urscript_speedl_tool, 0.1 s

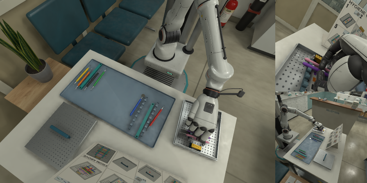R 303 664 131, -6 94 -33, -39 -33 -86, 0, tips 25 54 154, 27 79 157, 9 64 89, -14 61 79, -31 60 72. Base. Camera 682, 4 88 47, 100 -4 0

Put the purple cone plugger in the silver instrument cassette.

speedl(in_tool([0.000, -0.001, -0.005, 0.00, 0.00, 0.00]), a=5)
rq_move(254)
set_thumb([0.000, 0.000, 0.000])
set_index([0.000, 0.000, 0.000])
set_middle([0.000, 0.000, 0.000])
set_ring([0.000, 0.000, 0.000])
set_little([0.000, 0.000, 0.000])
set_base([0.000, 0.000, 0.00])
